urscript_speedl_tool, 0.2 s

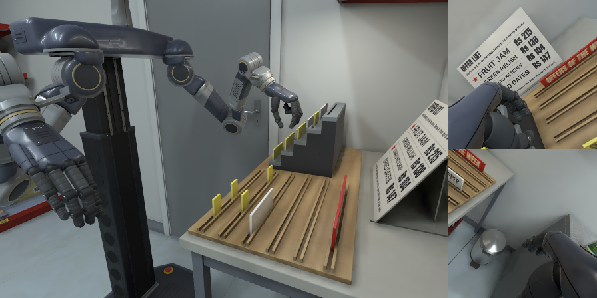R -258 203 383, 0 100 0, 88 0 -47, 96, tips 15 -12 123, 21 106 124, 4 106 125, -13 107 122, -28 104 102. L 201 177 841, 10 99 -4, -87 11 49, 21, tips 15 -29 124, 24 -65 126, 7 -64 125, -10 -41 65, -22 -39 59. Base. Camera 378, -1 29 96, 100 3 0

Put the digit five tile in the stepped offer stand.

speedl(in_tool([0.000, 0.000, 0.000, 0.00, 0.00, 0.00]), a=5) # right
rq_move(0) # right
set_thumb([0.000, 0.000, 0.000]) # right
set_index([0.000, 0.000, 0.000]) # right
set_middle([0.000, 0.000, 0.000]) # right
set_ring([0.000, 0.000, 0.000]) # right
set_little([0.000, 0.000, 0.000]) # right
speedl(in_tool([0.132, 0.085, 0.180, -0.07, 0.02, 0.00]), a=5) # left
rq_move(200) # left
set_thumb([0.000, 0.000, 0.000]) # left
set_index([0.000, 0.000, 0.000]) # left
set_middle([0.000, 0.000, 0.000]) # left
set_ring([0.000, 0.000, 0.000]) # left
set_little([0.000, 0.000, 0.000]) # left
set_base([0.000, 0.000, 0.00])
